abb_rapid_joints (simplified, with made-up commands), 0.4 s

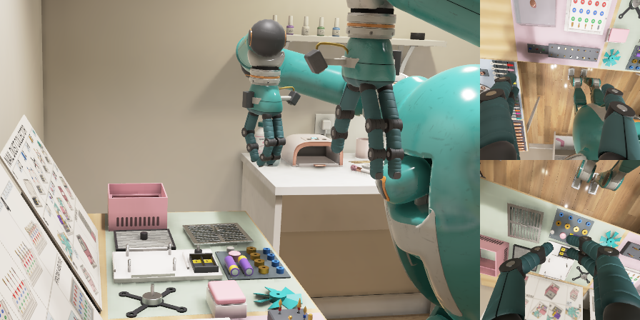R joints 105 73 -55 127 109 -102 -27, 373 -178 213, 0 -3 -100, -32 95 -3, 20, tips 0 -19 145, 12 18 146, -12 18 146. L joints 115 94 -56 114 -60 111 -35, 383 302 319, 0 0 -100, 0 -100 0, 126, tips 0 75 145, 12 -74 147, -12 -74 147. Torso joints 420. Base. Camera 746 1070 481, -25 -95 -21, -97 25 4
T_ROB_R: MoveAbsJ [104.9,72.5,-54.7,127.1,109.2,-102.0,-27.1], v10, fine, tool0;
T_ROB_R: g_MoveTo 19.9;
T_ROB_R: Set_thumb [0.0,-19.5,145.3];
T_ROB_R: Set_index [11.5,17.5,146.4];
T_ROB_R: Set_middle [-11.5,17.5,146.4];
T_ROB_L: MoveAbsJ [114.8,93.5,-56.1,113.9,-60.3,110.7,-35.1], v10, fine, tool0;
T_ROB_L: g_MoveTo 126.1;
T_ROB_L: Set_thumb [0.0,75.1,145.4];
T_ROB_L: Set_index [11.5,-74.0,146.5];
T_ROB_L: Set_middle [-11.5,-74.0,146.5];
Set_torso [420.2];
Set_base [0.0,0.0,0.0];

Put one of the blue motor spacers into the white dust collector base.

T_ROB_R: MoveAbsJ [89.1,73.1,-54.1,134.8,95.4,-96.2,-40.6], v300, fine, tool0;
T_ROB_R: Set_thumb [0.0,-19.2,144.6];
T_ROB_R: Set_index [11.5,17.9,146.3];
T_ROB_R: Set_middle [-11.5,17.9,146.3];
T_ROB_L: MoveAbsJ [114.9,93.5,-56.1,114.0,-60.3,110.7,-35.0], v10, fine, tool0;
Set_base [0.0,-0.1,0.0];
